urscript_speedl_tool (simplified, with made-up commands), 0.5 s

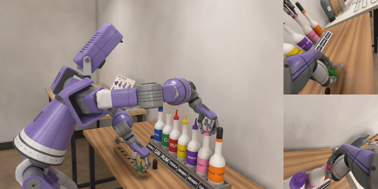R 315 433 1161, 0 100 0, 93 0 -37, 21, tips 15 26 124, 24 62 126, 5 63 125, -10 43 56. L 7 660 1226, 0 100 0, -95 0 31, 21, tips 15 -27 124, 24 -64 125, 5 -63 125, -10 -42 56. Base. Camera 703, 0 22 98, 100 -2 0

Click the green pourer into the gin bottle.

right: speedl(in_tool([0.000, 0.000, 0.003, 0.00, 0.00, 0.00]), a=5)
right: rq_move(235)
right: set_thumb([-0.007, -0.065, 0.024])
right: set_index([0.007, 0.035, 0.014])
right: set_middle([0.000, 0.024, 0.012])
right: set_ring([0.000, 0.000, 0.000])
left: speedl(in_tool([0.000, -0.001, -0.026, 0.00, 0.00, 0.00]), a=5)
left: rq_move(238)
left: set_thumb([0.000, 0.000, 0.000])
left: set_index([0.000, 0.000, 0.000])
left: set_middle([0.000, 0.000, 0.000])
left: set_ring([0.000, 0.000, 0.000])
set_base([0.000, 0.000, 0.000])
